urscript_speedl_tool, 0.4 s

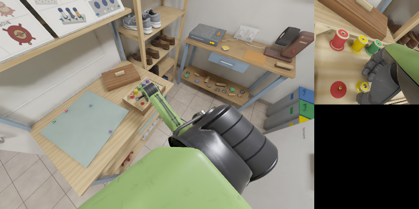R -81 636 453, 3 100 0, -37 1 93, 33, tips 15 24 125, 24 74 125, 7 69 125, -10 41 65. Base. Camera 1567, 0 85 53, 100 0 0

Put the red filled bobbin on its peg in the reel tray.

speedl(in_tool([-0.028, 0.015, -0.122, 0.00, 0.00, 0.16]), a=5)
rq_move(186)
set_thumb([0.000, -0.002, 0.000])
set_index([-0.001, -0.013, 0.001])
set_middle([-0.002, -0.001, 0.000])
set_ring([0.000, -0.002, -0.001])
set_base([0.000, 0.000, 0.000])
